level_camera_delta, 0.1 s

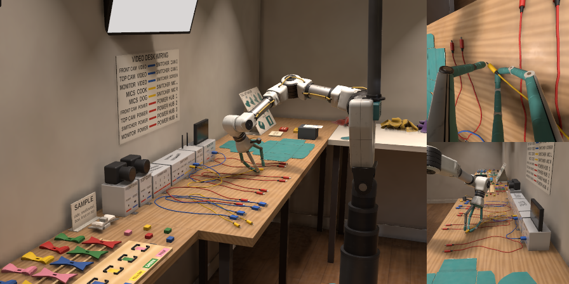R 216 701 2467, 43 84 31, -68 53 -51, 22, tips 0 -40 199, 6 3 199, -6 3 200. Base. Camera 717, 0 22 98, 100 0 0

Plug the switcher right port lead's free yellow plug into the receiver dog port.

R501499500510501488499t500500500i500500500m501500500 B500500500
